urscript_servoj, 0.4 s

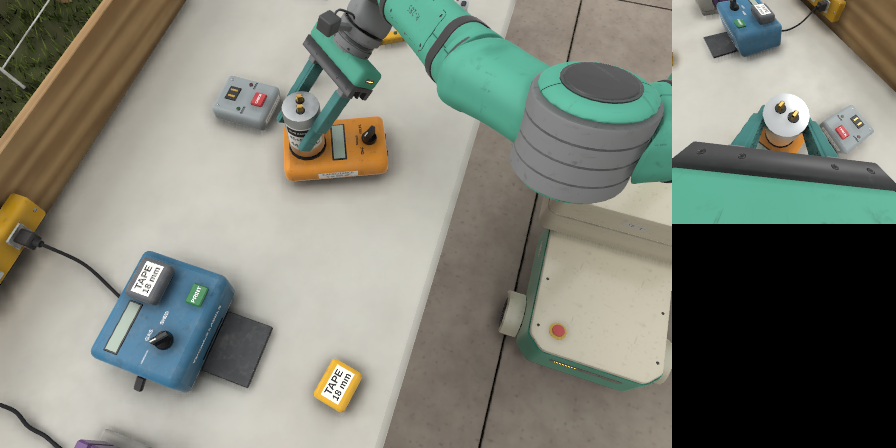R joints 61 97 109 84 123 87 -114, 115 -768 965, 55 -42 -72, -60 -80 0, 59. Camera 554 -492 1670, -38 -20 -90, -34 94 -6
servoj([1.0716, 1.6849, 1.9027, 1.4635, 2.1429, 1.5221, -1.9832])
rq_move(136)

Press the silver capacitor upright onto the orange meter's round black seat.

servoj([1.0750, 1.6762, 1.9071, 1.4599, 2.1505, 1.5199, -1.9883])
rq_move(71)
